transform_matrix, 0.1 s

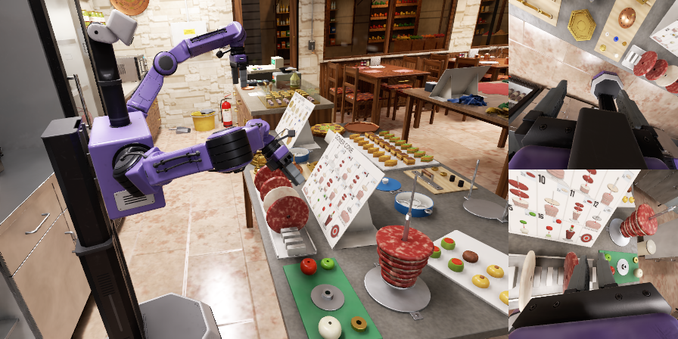R 550 -264 221, 45 -52 -73, -4 -83 56, 19. L 577 318 457, 0 0 -100, 0 -100 0, 94. Base. Camera 85 -1065 693, 33 85 -42, 92 -39 -6
right matrix: 0.891 -0.044 0.451 0.550 0.221 -0.826 -0.518 -0.264 0.396 0.561 -0.727 0.221; gripper: 0.019
left matrix: 1.000 0.000 0.000 0.577 0.000 -1.000 0.001 0.318 0.000 -0.001 -1.000 0.457; gripper: 0.094
base: 0.000 0.000 0.000

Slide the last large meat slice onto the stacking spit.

right matrix: 0.912 -0.102 0.397 0.539 0.065 -0.920 -0.388 -0.195 0.405 0.379 -0.832 0.218
left matrix: 1.000 0.000 0.000 0.577 0.000 -1.000 0.000 0.318 0.000 0.000 -1.000 0.457
